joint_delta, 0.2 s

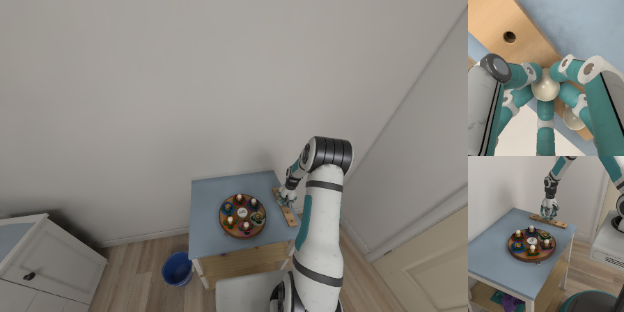R joints 23 44 103 0 34 -25, 548 -206 45, 0 0 -100, 100 2 0, 24, tips 0 -20 146, 18 -6 146, 12 16 147, -12 16 146, -19 -6 147. Torso joints 676. Base. Camera 28 175 873, 77 -10 -63, -13 -99 0

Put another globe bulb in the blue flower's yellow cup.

R500491503500506500485t500504498i495502497m496495496r504495497l506502497 B500500500
